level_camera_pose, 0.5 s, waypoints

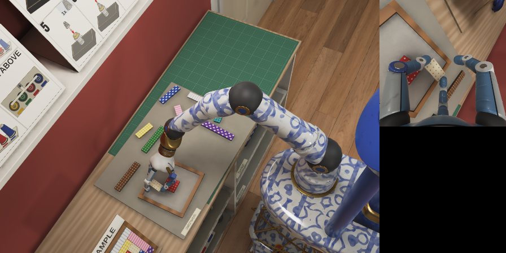R -262 1374 548, -40 77 -50, -92 -32 24, 54, tips 0 -35 146, 29 17 146, -30 19 146. Base. Camera 1447, -8 86 50, 100 9 0
R434844387460577450408468524054t500500500i500500500m500500500 B500500500

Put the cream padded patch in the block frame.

R443848382472577442405468503051t500502499m502497499
